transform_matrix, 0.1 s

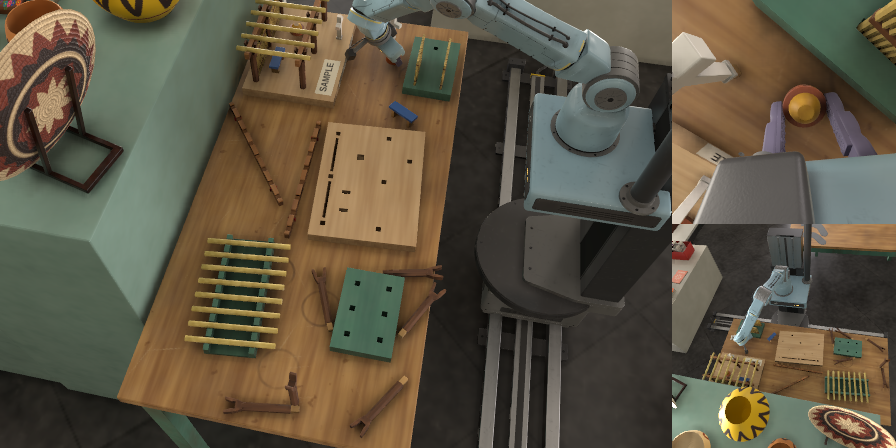R 581 -218 26, -30 -30 -91, -71 70 0, 40. Base. Camera 457 1132 1294, 11 -52 -85, -98 -19 0
matrix: -0.635 -0.714 -0.295 0.581 -0.647 0.700 -0.302 -0.218 0.422 0.000 -0.906 0.026; gripper: 0.040
base: 0.000 0.000 0.000

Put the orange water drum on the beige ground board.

matrix: -0.634 -0.715 -0.296 0.581 -0.648 0.700 -0.302 -0.216 0.423 0.000 -0.906 0.032; gripper: 0.031
